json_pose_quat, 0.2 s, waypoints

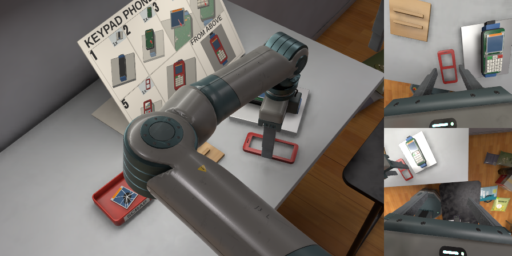R 521 -294 1040, 0 0 -100, 0 -100 0, 128. L 574 -12 837, 0 0 -100, 54 -84 0, 70. Camera 155 477 1673, 52 -34 -78, -59 -80 -5
{"right": {"position": [0.521, -0.294, 1.040], "rotation": [0.001, -1.000, 0.000, 0.001], "gripper": 0.128}, "left": {"position": [0.574, -0.012, 0.837], "rotation": [0.000, 0.959, 0.283, -0.001], "gripper": 0.070}}

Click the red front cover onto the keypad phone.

{"right": {"rotation": [0.000, -1.000, 0.000, 0.001]}, "left": {"position": [0.574, -0.012, 0.831], "rotation": [0.000, 0.959, 0.283, -0.002]}}
